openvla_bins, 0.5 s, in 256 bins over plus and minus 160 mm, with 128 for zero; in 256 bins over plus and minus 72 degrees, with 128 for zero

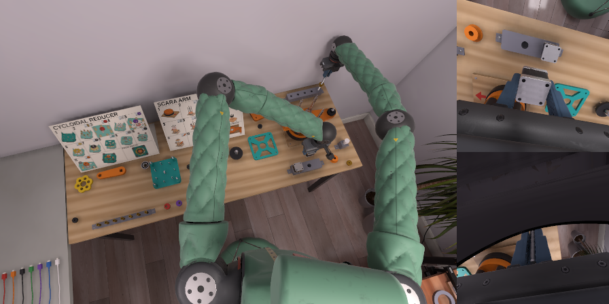R 525 -415 1389, 1 36 93, 97 -24 8, 9. L 388 -5 1236, 0 35 94, -97 24 -9, 42. Base. Camera 1329, 0 -35 -94

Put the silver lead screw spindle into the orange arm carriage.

128 128 128 128 128 128 0 86 56 88 128 128 128 73 128 128 128
